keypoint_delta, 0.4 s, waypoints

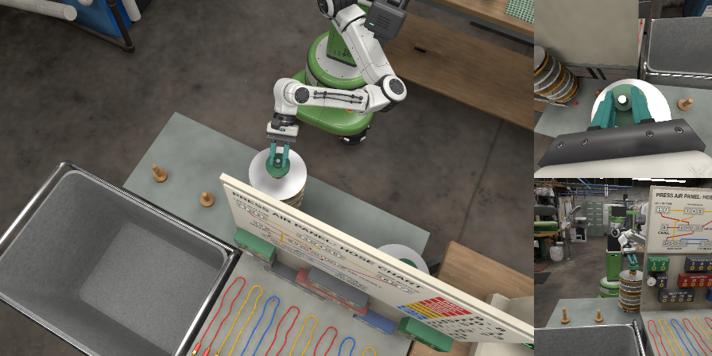R 19 1164 519, -14 61 -78, -98 0 18, 29. Base. Camera 1548, -1 93 37, 100 1 0

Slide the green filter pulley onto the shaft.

R500500500513501497487501502 B500500500
